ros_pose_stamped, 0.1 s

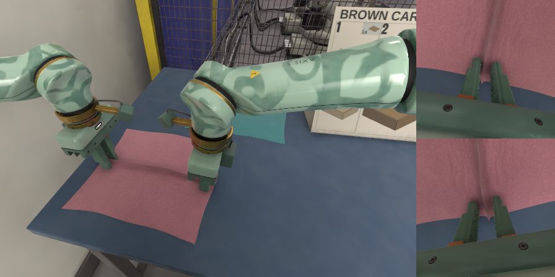R 495 72 14, 1 6 -100, 100 -1 1, 21. L 502 303 14, 0 -5 -100, -100 3 -1, 15. Base. Head 12 44. Camera 253 17 376, 70 15 -70, 21 -98 0
right_pose: {position: {x: 0.4951, y: 0.0723, z: 0.0138}, orientation: {x: -0.712, y: -0.702, z: -0.025, w: 0.018}}
right_gripper: {position: 0.0208}
left_pose: {position: {x: 0.5022, y: 0.3031, z: 0.0137}, orientation: {x: 0.697, y: -0.717, z: 0.020, w: 0.016}}
left_gripper: {position: 0.0152}
base: {forward: 0.0000, left: 0.0000, turn_left: 0.000}
head: {pan: 0.211, tilt: 0.769}

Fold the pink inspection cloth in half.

right_pose: {position: {x: 0.4955, y: 0.0725, z: 0.0112}, orientation: {x: -0.712, y: -0.702, z: -0.024, w: 0.019}}
right_gripper: {position: 0.0178}
left_pose: {position: {x: 0.5026, y: 0.3038, z: 0.0111}, orientation: {x: 0.697, y: -0.717, z: 0.020, w: 0.017}}
left_gripper: {position: 0.0135}
